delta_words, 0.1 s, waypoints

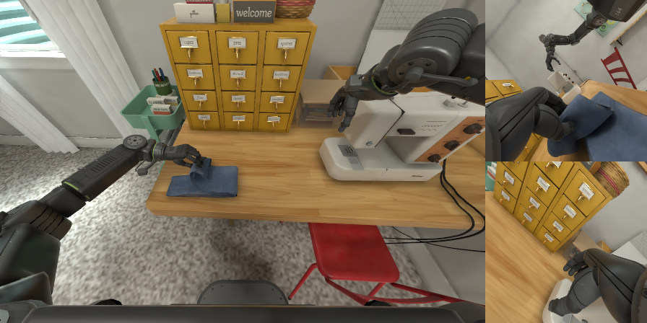R 245 244 358, 0 100 -1, 1 1 100, 53, tips 13 6 105, 18 72 106, 3 72 105, -11 72 103, -24 74 92. L -165 451 375, 63 78 -1, -78 63 0, 6, tips 13 -33 103, 19 -52 106, 3 -52 105, -10 -48 103, -23 -48 92. Base. Camera 1266, 0 75 66, 100 0 0

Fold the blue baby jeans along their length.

R right 1 tipaway 0 close 1t500500500i500500500m500500500r500499500l500500500 L left 1 down 1 tipleft 1 close 6t501487495i498510497m500504498r500501499 B500500500
